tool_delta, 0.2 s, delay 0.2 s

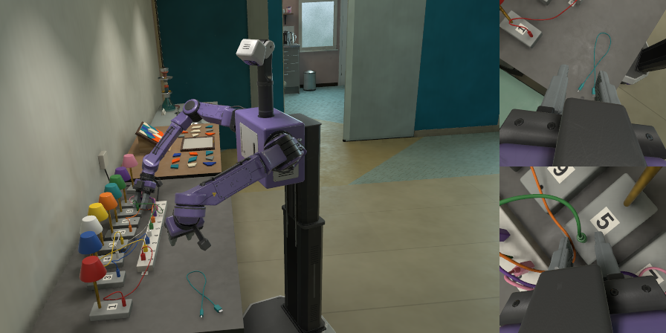R -560 895 1868, -25 81 -52, -90 1 43, 33. L -230 640 1116, -28 77 57, 87 -5 50, 40. Base. Camera 1757, -2 36 93, 100 4 0

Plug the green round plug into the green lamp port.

R501501463500500500507 L501508498499487502500 B500500500
